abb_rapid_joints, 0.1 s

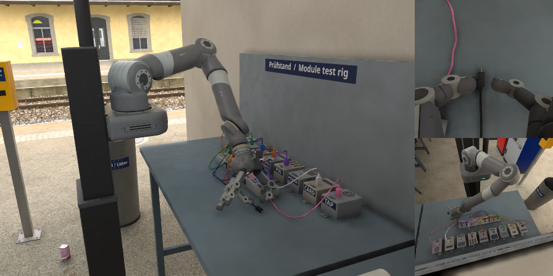R joints -33 76 -49 129 -55 -12 -113, 391 -294 30, -3 -65 -76, -100 -5 8, 22, tips 0 -24 158, 30 125 157, 0 22 160, -30 124 157. Torso joints 908. Base. Camera -128 -1163 554, 36 89 -28, 93 -38 -3
MoveAbsJ [-32.8,76.2,-49.2,128.9,-55.3,-11.6,-113.0], vmax, fine, tool0;
g_MoveTo 22.2;
Set_thumb [0.0,-24.0,158.1];
Set_index [30.3,124.8,156.8];
Set_middle [0.0,21.5,160.0];
Set_ring [-30.3,124.3,157.1];
Set_torso [908.5];
Set_base [0.0,0.0,0.0];

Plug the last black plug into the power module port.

MoveAbsJ [-31.3,77.2,-47.3,126.9,-56.0,-9.5,-111.8], vmax, fine, tool0;
Set_thumb [0.0,-23.9,158.2];
Set_index [30.3,124.4,157.6];
Set_middle [0.0,21.8,159.5];
Set_ring [-30.3,123.9,157.5];
Set_base [0.1,0.0,0.0];
